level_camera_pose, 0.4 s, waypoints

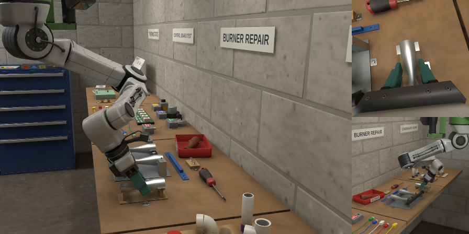R -93 446 976, 51 85 13, 25 0 -97, 45. Base. Camera 481, 0 23 97, 100 -1 0
R477611494551585513525500403045 B500500500

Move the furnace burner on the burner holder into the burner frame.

R477611494551585513525500403000
